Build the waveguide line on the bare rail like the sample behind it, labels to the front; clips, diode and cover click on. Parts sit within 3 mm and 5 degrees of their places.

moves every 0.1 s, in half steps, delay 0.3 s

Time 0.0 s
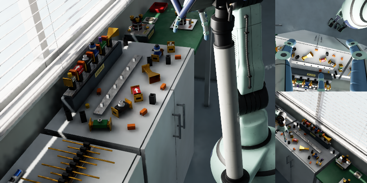C535 R545665587500600501439501420142t500418647i571541647m429541647e566596503

hold
B500499501
B501496503
B503491505
B504486508
B505482511
B506479513
B507476515
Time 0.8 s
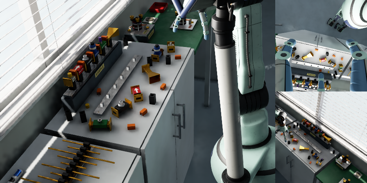C535 R545665589500600501440501420142t500418647i571541647m429541647e567596506

B508472517
B509469518
B510467520
B510466521
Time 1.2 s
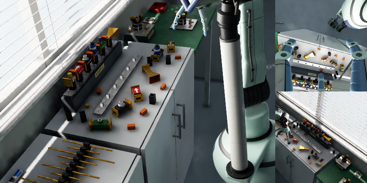C535 R545665597500600501444501417142t500418647i571541647m429541647e571596517

B510464522
B511463522
B511463523
B511464523
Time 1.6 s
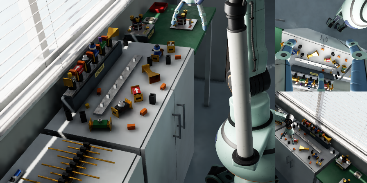C535 R545665610500600501449501414142t500418647i571541647m429541647e575596531

B511465522
B510466521
B509468520
B509470518
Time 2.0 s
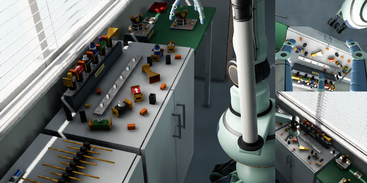C535 R543665624500600501455501411142t500418647i571541647m429541647e579596548

B508472517
B507476515
B506480512
B505483510
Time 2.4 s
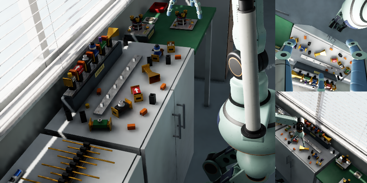C535 R541665636500600501461501408142t500418647i571541647m429541647e582596561

B504487508
B502492505
hold
hold
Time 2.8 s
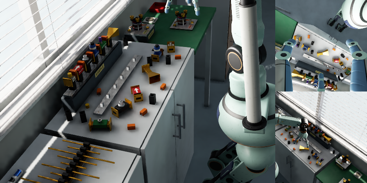C535 R539665644500600501464501407142t500418647i571541647m429541647e583596569

hold
hold
hold
hold
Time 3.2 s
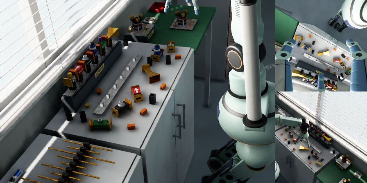C535 R539665644500600501465501406142t500418647i571541647m429541647e583596570

hold
R482500490t500508500i493496500m507496500
R464498479t500512500i490494500m510494500
R446498469500498500500t500511500i490494500m510494500
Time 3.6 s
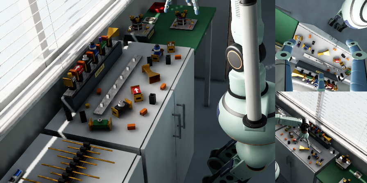C535 R539665645500600501465501406142t500418647i571541647m429541647e583596570

R433498461t500509499i491495499m509495499
R423498457500496500500t500506500i491495500m509495500
R419500455500494503500t500505500i490495500m509495500
R421500454500492503500t500505500i490494500m510494500
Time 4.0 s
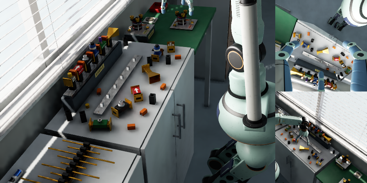C535 R530665639500600501465501406124t500430647i560535647m440535647e583596571

R422500455500490503500t500507500i490494500m510494500
R422502455499490501500t500508500i490494500m510494500
R421502457499492501500t500508500i490494500m510494500
R419504455500492503500t500508500i490494500m510494500
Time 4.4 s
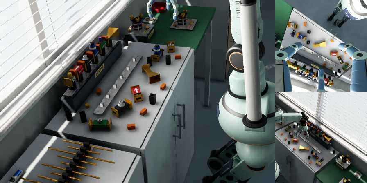C535 R513664629500600502470502405102t500437647i549529647m450529647e579597575

R421504454500490503500t500508500i490494500m510494500
R422504455498490504500t500509500i489494500m511494500
R421506454498492504500t500510500i489494500m511494500
R421510454500492503500t500512500i489494500m511494500
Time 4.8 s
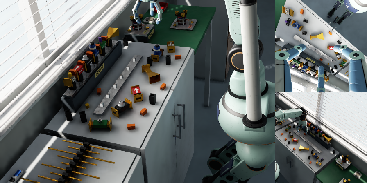C535 R495665619499600502477502403078t500447647i538522647m462522647e571599579

R422512455500492503500t500512500i495497500m505497500
R422514455500490503500t500512500i495497500m505497500
R423516457500490503500t500512500i497498500m504498500
R425520458500492503500t500504499i493496498m507496498
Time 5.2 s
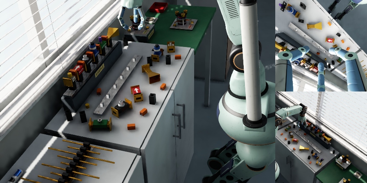C535 R478666609498600502483501401051t500459647i526515647m474515647e559602581

R423524457500492503500t500516493i477487488m523487488
R425528458500490503500t500505499i494497498m506497498
R426534457501490501500t500516494i484491491m516491491
R429540460501492501500t500496504i512507506m488507506
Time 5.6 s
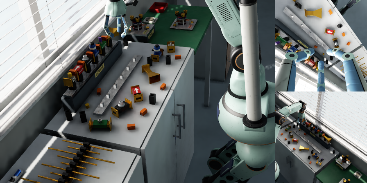C535 R460670600497600502490502401035t500471646i520512646m480512646e545609581

R433546461500492503500
R439552464500490503500t500492504
R441558467500490503500
R447566470500492503500
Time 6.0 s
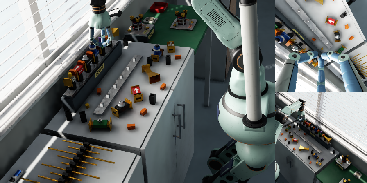C535 R444678590496600503497502400014t500481644i511507642m489507642e531619579

R453574473500492503500
R461578476500490503500i501500500
R468582481501490501500
R475584485501492501500
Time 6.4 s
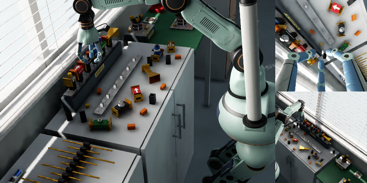C535 R432692583495600502504503400033t500475646i521512647m479512647e520630576

R479588490500492503500
R485588493500492503500
R490588493501494501500
R492582494501496501500
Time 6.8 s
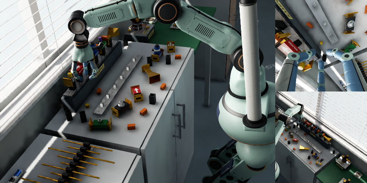C535 R425710579494600503511503401033t500475646i521512647m479512647e514638575

R494574497
R499564499
R500548500
R500526500
